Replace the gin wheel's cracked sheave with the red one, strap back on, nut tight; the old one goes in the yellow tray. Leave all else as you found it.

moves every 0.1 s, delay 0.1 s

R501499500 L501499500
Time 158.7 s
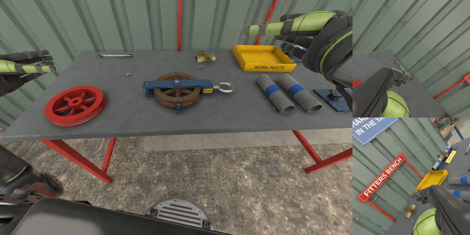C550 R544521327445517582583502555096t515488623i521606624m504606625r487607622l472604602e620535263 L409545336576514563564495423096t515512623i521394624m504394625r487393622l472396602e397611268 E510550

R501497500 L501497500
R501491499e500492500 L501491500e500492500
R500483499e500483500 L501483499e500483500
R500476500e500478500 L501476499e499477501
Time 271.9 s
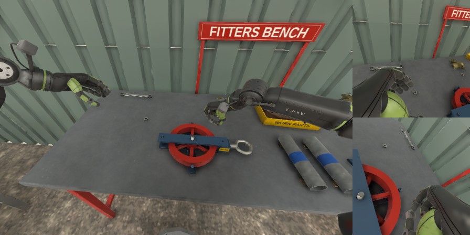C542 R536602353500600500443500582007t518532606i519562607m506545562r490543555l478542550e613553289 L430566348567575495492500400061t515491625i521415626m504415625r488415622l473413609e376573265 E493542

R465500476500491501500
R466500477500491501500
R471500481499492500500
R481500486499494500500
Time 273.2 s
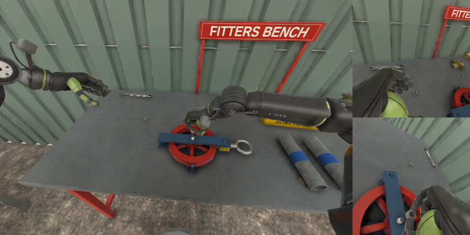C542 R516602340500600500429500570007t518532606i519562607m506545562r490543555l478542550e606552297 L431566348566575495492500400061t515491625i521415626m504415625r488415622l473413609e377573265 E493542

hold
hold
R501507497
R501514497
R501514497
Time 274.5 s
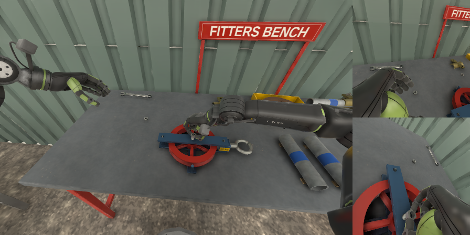C542 R516609339500600500429500570007t518532606i519562607m506545562r490543555l478542550e607555297 L431566348566575495492500400061t515491625i521415626m504415625r488415622l473413609e377573265 E493542

R501504500
R501504500
R501504500
R501499499
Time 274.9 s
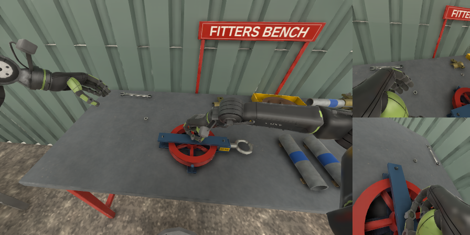C542 R516611339500600500428499570007t518532606i519562607m506545562r490543555l478542550e607556297 L431566348566575495492500400061t515491625i521415626m504415625r488415622l473413609e377573265 E493542

hold
hold
hold
hold
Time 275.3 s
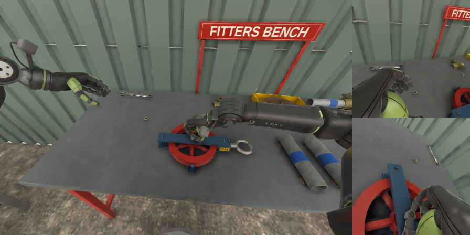C542 R516611339500600500428499570007t518532606i519562607m506545562r490543555l478542550e607556297 L431566348567575495492500400061t515491625i521415626m504415625r488415622l473413609e377573265 E493542

hold
R500499500499520499500e493506506 Le500500500
R500500500499539499500
R500500500500549499500
R500500500500553499500
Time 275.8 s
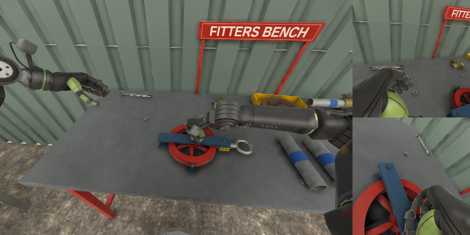C542 R516611339500600499458501591007t518532606i519561607m506545562r490543555l478542550e600558302 L431566348566575495492500400061t515491625i521415626m504415625r488415622l473413609e376573266 E493542

R499500500501555500500
R499500500501555499500e450501528
R499500500500554499500e449487525
R499499500499554499500e450471519 Le500499500
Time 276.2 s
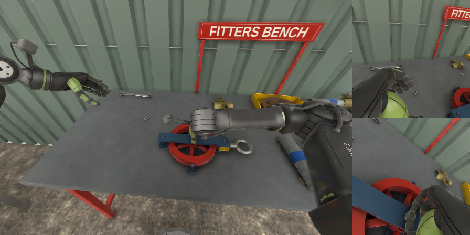C542 R516610338500600500536500593007t517531606i519561607m506545562r490543555l478542550e581556313 L431565348566575495492500400061t515491625i521415626m504415625r488415622l473413609e377572266 E493542

R499499500499555499500e452462513
R499499500500555499500e453465508
R499499500500555499500e458466503
R499499500500555500500e462467499
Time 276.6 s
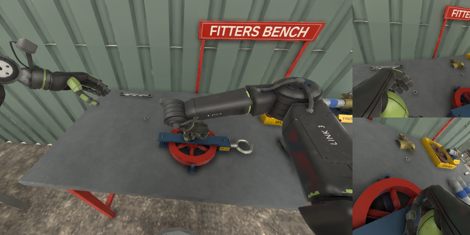C542 R516611338500600500588500548007t516532606i519561607m506545562r490543555l478542550e567545317 L431566348567574495492500400061t515491625i521415626m504415625r488415622l473413609e377573266 E493542

R499499501500555500500e471482499
R499499501499555500500
R499499502499555500500
R499499502500554500500
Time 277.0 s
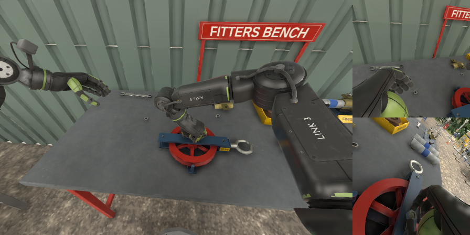C542 R516611337500600500592500460007t517532606i519562608m506545562r490543555l478542550e555540317 L431566348567574495492500400061t515491625i521415626m504415625r488415622l473413609e377573266 E493542

R500499502500555501500t503508497i502489494
R500498502500555501500
R500498503500555500500
R501498503500555500500
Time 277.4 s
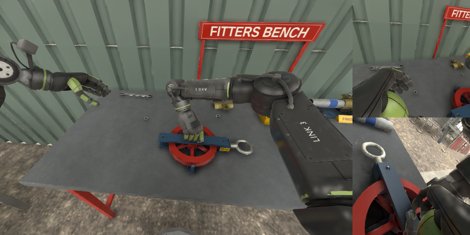C542 R515612338500600500544500410006t517532606i519562608m506545562r490543555l478542550e559544317 L431566348567574495492500400061t515491625i521415626m504415625r488415622l473413609e377573265 E493542

R502498502500555500500
R502498502500555501500
R502498502500555501500
R502498501500555500500
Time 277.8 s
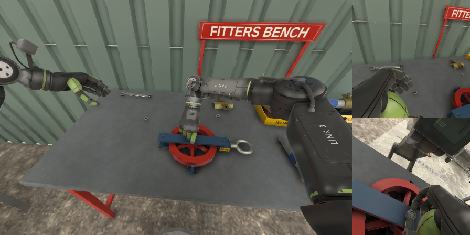C542 R515612338501600500466500406006t518532606i519562608m506545562r490543555l478542550e574546315 L431566348567574495492500400061t515491625i521415626m504415625r488415622l473413609e377573265 E493542

R502499501500555500500
R502499501500555500500
R501498500500539501500
R501498500500517502500
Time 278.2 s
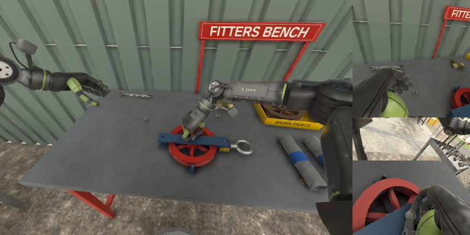C542 R515612339502600500409501459006t519532606i519562608m506545562r490543555l478542550e592543306 L431566348567574495492500400061t515491625i521415626m504415625r488415622l473413609e377573265 E493542

R500498500500504501500
hold
Rt501508496
Rt500504499i500495498
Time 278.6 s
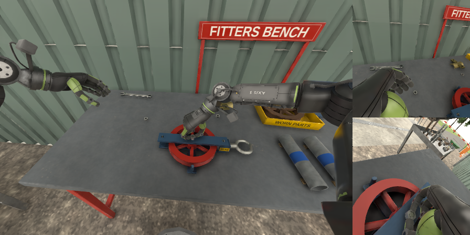C542 R515612339500600500404500473007t519532606i520561608m506545562r490543555l478542550e595542304 L431566348567575495492500400061t515491625i521415626m504415625r488415622l473413609e377573265 E493542

Rt500499500i500501500
Rt500497501i500503500
R501499499t500496500i500504500
R501499499500484500500
R501499498501462500500t500499499m500499502r500499502l500499501e473507517
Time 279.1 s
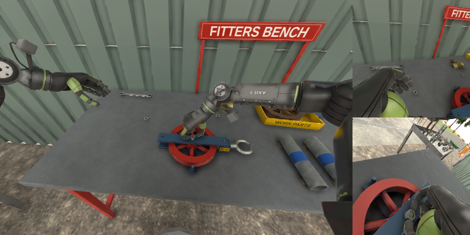C542 R516612339500600500404500471012t519528607i519564608m506545562r490543555l478542550e595542304 L431566348566575495492500400061t515491625i521415626m504415625r488415622l473413609e377573265 E493542

R499500498501449501500t499500500i499501500m500499506r500498504l500499503
R498499498500446501500r500499503
R500499497500446500500m500499505
R501499497501446500500r500500502l501500502
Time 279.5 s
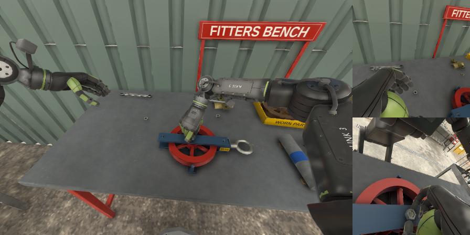C542 R515611338500600500457500410012t518528607i518566608m506544568r490542559l478541553e576546314 L431566348567575495492500400061t515491625i521415626m504415625r488415622l473413609e377573265 E493542

R501500497501446500500m500499503
R501500497500446500500i499500500m500500503l501498503e460497507
R501499498501446500500m500500503r500500502l501498503
R502499498501446500500m500500503l500499502e470484501
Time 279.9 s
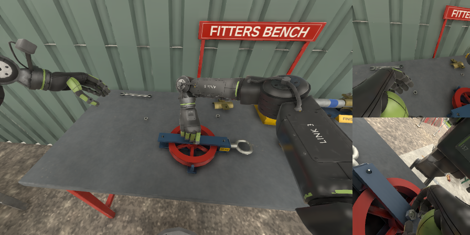C542 R515611338499600500526500403012t518528607i518566608m506543572r490542561l478540556e564546317 L431566348567574495492500400061t515491625i521415626m504415625r488415622l473413609e377573265 E493542

R503500498501446500500r500500502l500500502
R503499499501447500500r500500502l500500502
R503499499500446500500r500500502e494486497
R502500499500446500500r500500502
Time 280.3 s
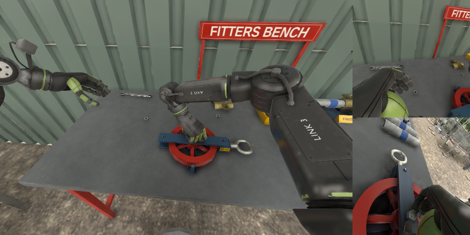C542 R515611338500600500592500461012t518528607i517566608m506543574r490541564l478539559e555538316 L431566348567574495492500400061t515491625i521415626m504415625r488415622l473413609e377573265 E493542

R502500499500447500500l501500501
R502499499500447501500r500499501
R502499499500446501500r500499501e519484494
R502499500500446501500
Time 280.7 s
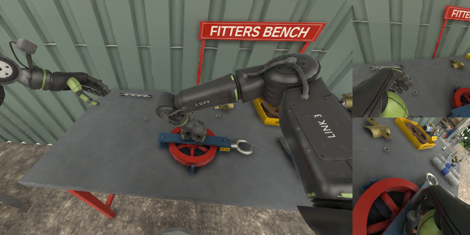C542 R516611338500600500595500530012t518528607i517566608m506543574r490541565l479539559e559534315 L431566348567574495492500400061t515491625i521415626m504415625r488415622l473413609e377573265 E493542

R502499501500447501500e533494492
R502499501501447501500
R502499501501446501500
R501499501500446501500
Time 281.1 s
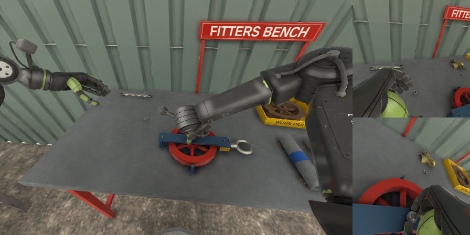C542 R516611338500600499535500594012t518527607i517566608m506543574r490541566l479539560e577530310 L431566348567574495492500400061t515491625i521415626m504415625r488415622l473413609e377573265 E493542

R501500501500447501500e546502480
R501500501500447501500
R500499501501451501500e536501479
R500499501500457501500t499501499
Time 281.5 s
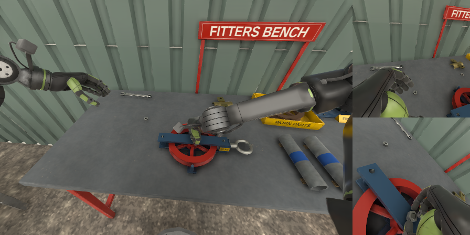C542 R515612338501600500459501591012t518527607i517566608m506543574r490541566l479539560e594530301 L431566348567574495492500400061t515491625i521415626m504415625r488415622l473413609e377573265 E493542

R500499501500462501500
R500498502500476502500
R501498501500491501500
hold
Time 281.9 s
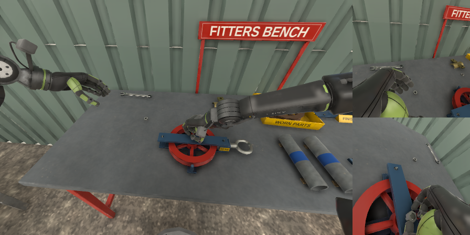C542 R515611339500600500429500570012t517528606i517566608m506543574r490541566l479539560e598529298 L431566348566575495492500400061t515491625i521415626m504415625r488415622l473413609e377573265 E493542

R500499500
Ri501495500
hold
Ri500495500
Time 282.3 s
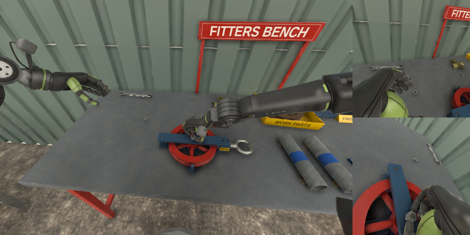C542 R515611339500600500429501570011t517528606i518564608m506543574r490541566l479539560e598529298 L431566348566575495492500400061t515491625i521415626m504415625r488415622l473413609e377573265 E493542

Rt501500500i500495500e502506501
R501499499500502500500i500495500e504510501
R501500498500516500500i501495500e505520504
R502500498500533499500t500502499i501498498e499520509
